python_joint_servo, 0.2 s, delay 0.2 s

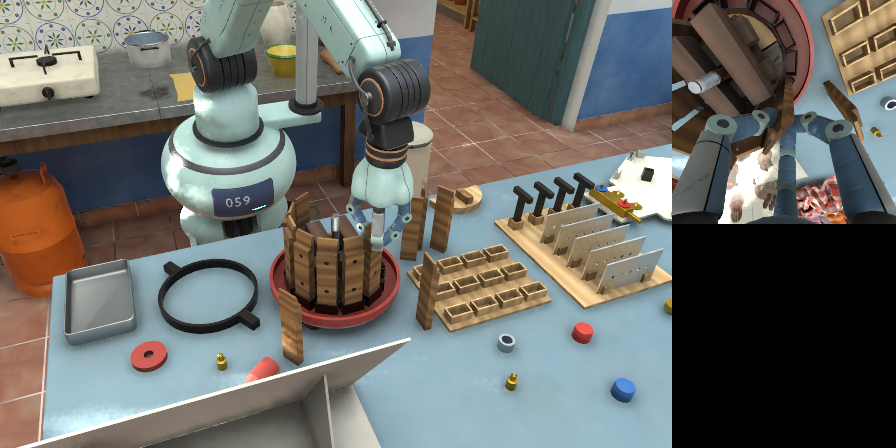R joints -14 30 84 -3 61 -15, 523 124 163, -4 -2 -100, 86 50 -4, 7, tips 0 -15 146, 5 8 142, -6 8 142. Torso joints 280. Base. Camera 1129 -180 687, -75 29 -59, 36 93 1
arm.servo_j([-0.238, 0.518, 1.470, -0.050, 1.067, -0.265])
arm.gripper.move(0.007)
arm.move_thumb(0.000, -0.015, 0.146)
arm.move_index(0.005, 0.008, 0.142)
arm.move_middle(-0.006, 0.008, 0.142)
torso.move(0.280)
base.move(0.000, 0.000, 0.000)

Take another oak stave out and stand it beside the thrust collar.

arm.servo_j([-0.246, 0.461, 1.351, -0.047, 1.243, -0.267])
arm.gripper.move(0.030)
arm.move_thumb(0.000, 0.016, 0.124)
arm.move_index(-0.023, -0.014, 0.113)
arm.move_middle(0.022, -0.013, 0.115)
